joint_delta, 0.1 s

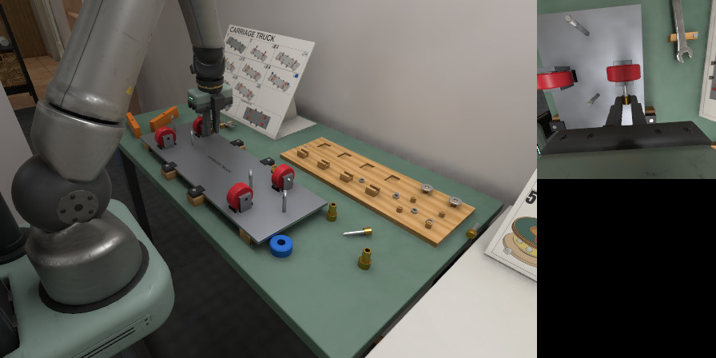R joints -6 29 36 110 -18 43 -41, 432 291 34, 0 10 -99, 100 3 0, 14. Torso joints 476. Base. Camera 27 -465 423, 53 65 -55, 78 -62 1

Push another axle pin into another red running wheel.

R481509497485496505515494
